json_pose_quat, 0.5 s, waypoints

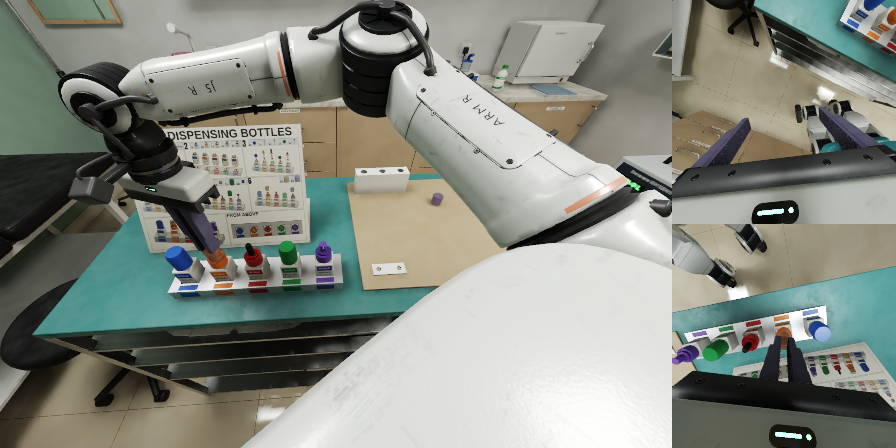R 504 -5 140, 1 0 -100, 79 62 1, 12. L 328 310 250, 0 0 -100, 0 -100 0, 128. Base. Head -36 46. Camera 132 -47 481, 56 -41 -72, -59 -81 0
{"right": {"position": [0.504, -0.005, 0.140], "rotation": [0.003, 0.437, 0.900, 0.002], "gripper": 0.012}, "left": {"position": [0.328, 0.310, 0.250], "rotation": [0.000, 1.000, 0.001, 0.002], "gripper": 0.128}, "base": [0.000, 0.000, 0.000], "head": [-0.627, 0.803]}

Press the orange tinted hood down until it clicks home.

{"right": {"position": [0.503, -0.012, 0.157], "rotation": [0.000, 0.432, 0.902, -0.003], "gripper": 0.045}, "left": {"position": [0.330, 0.310, 0.250], "rotation": [0.000, 1.000, 0.001, 0.000]}}
